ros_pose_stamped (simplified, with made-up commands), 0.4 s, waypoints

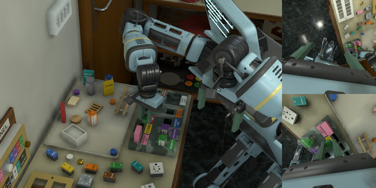R 393 -213 113, 1 0 -100, 40 -92 0, 23. L 399 159 434, 0 0 -100, 22 -98 1, 110. Base. Camera 1053 807 1255, -40 -65 -64, -86 51 3
right_pose: {position: {x: 0.3928, y: -0.2134, z: 0.1128}, orientation: {x: 0.979, y: 0.204, z: 0.005, w: 0.001}}
right_gripper: {position: 0.0231}
left_pose: {position: {x: 0.3987, y: 0.1595, z: 0.4339}, orientation: {x: 0.994, y: 0.108, z: 0.001, w: 0.003}}
left_gripper: {position: 0.1100}
base: {forward: 0.0000, left: 0.0000, turn_left: 0.000}

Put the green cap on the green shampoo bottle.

right_pose: {position: {x: 0.3704, y: -0.1534, z: 0.1195}, orientation: {x: 0.844, y: 0.536, z: 0.002, w: 0.001}}
right_gripper: {position: 0.0171}
left_pose: {position: {x: 0.3989, y: 0.1593, z: 0.4338}, orientation: {x: 0.994, y: 0.108, z: 0.001, w: 0.003}}
base: {forward: -0.0001, left: 0.0001, turn_left: 0.000}
